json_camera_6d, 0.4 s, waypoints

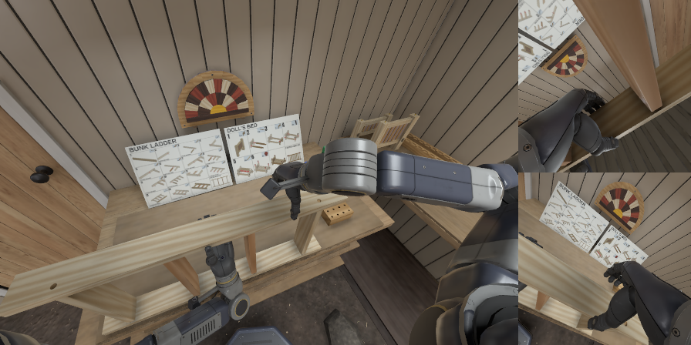R 65 65 474, -2 70 71, -33 -68 65, 84, tips 15 -4 124, 21 98 125, 4 93 126, -13 91 123, -28 94 108. L -130 154 460, -2 -70 -71, 37 66 -66, 63, tips 15 -9 125, 21 -87 125, 4 -87 125, -13 -87 121, -27 -80 109. Base. Head -4 45. Camera 1589, 0 -71 -71
{"right": {"position": [0.065, 0.065, 0.474], "rotation": [-0.944, 0.220, -0.247, -0.329, -0.680, 0.655], "gripper": 0.084, "thumb": [0.015, -0.004, 0.124], "index": [0.021, 0.098, 0.125], "middle": [0.004, 0.093, 0.126], "ring": [-0.013, 0.091, 0.123], "little": [-0.028, 0.094, 0.108]}, "left": {"position": [-0.130, 0.154, 0.460], "rotation": [-0.930, 0.278, -0.241, 0.366, 0.658, -0.658], "gripper": 0.063, "thumb": [0.015, -0.009, 0.125], "index": [0.021, -0.087, 0.125], "middle": [0.004, -0.087, 0.125], "ring": [-0.013, -0.087, 0.121], "little": [-0.027, -0.080, 0.109]}, "base": [0.000, 0.000, 0.000], "head": [-0.070, 0.784]}

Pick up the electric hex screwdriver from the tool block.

{"right": {"position": [0.144, -0.023, 0.518], "rotation": [-0.926, -0.155, -0.345, -0.062, -0.838, 0.542], "gripper": 0.081, "thumb": [0.015, -0.001, 0.124], "index": [0.021, 0.094, 0.125], "middle": [0.004, 0.095, 0.125], "ring": [-0.013, 0.095, 0.121], "little": [-0.028, 0.096, 0.106]}, "left": {"position": [-0.131, 0.152, 0.461], "rotation": [-0.930, 0.277, -0.241, 0.366, 0.658, -0.658], "gripper": 0.048, "thumb": [0.022, -0.071, 0.098], "index": [0.020, -0.048, 0.117], "middle": [0.004, -0.065, 0.120], "ring": [-0.012, -0.078, 0.121], "little": [-0.027, -0.081, 0.109]}, "base": [0.000, 0.000, 0.000], "head": [-0.070, 0.784]}
